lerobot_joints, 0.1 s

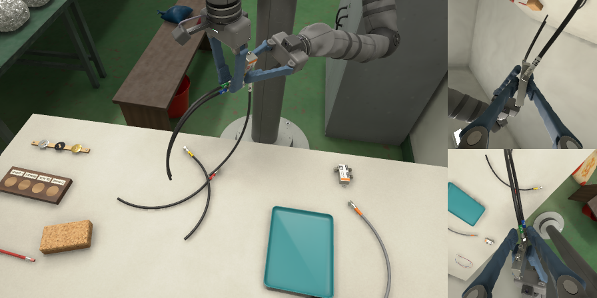R joints 89 7 -61 49 129 -143 -44, 666 -79 279, -4 4 -100, -65 -76 0, 21. L joints 32 20 -43 109 11 -25 54, 636 -48 285, 75 -65 13, 65 70 -29, 16. Camera 1228 13 753, -61 -13 -78, -16 99 -4
{"right_j1.pos": 88.8, "right_j2.pos": 7.0, "right_j3.pos": -61.4, "right_j4.pos": 48.5, "right_j5.pos": 129.2, "right_j6.pos": -143.2, "right_j7.pos": -44.2, "right_grip.pos": 17, "left_j1.pos": 32.0, "left_j2.pos": 20.4, "left_j3.pos": -43.1, "left_j4.pos": 109.0, "left_j5.pos": 11.5, "left_j6.pos": -25.1, "left_j7.pos": 54.4, "left_grip.pos": 13}

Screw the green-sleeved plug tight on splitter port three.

{"right_j1.pos": 88.9, "right_j2.pos": 7.0, "right_j3.pos": -61.4, "right_j4.pos": 48.5, "right_j5.pos": 129.2, "right_j6.pos": -143.2, "right_j7.pos": -44.1, "right_grip.pos": 17, "left_j1.pos": 27.3, "left_j2.pos": 15.4, "left_j3.pos": -35.9, "left_j4.pos": 108.1, "left_j5.pos": 25.2, "left_j6.pos": -25.7, "left_j7.pos": 68.5, "left_grip.pos": 0}
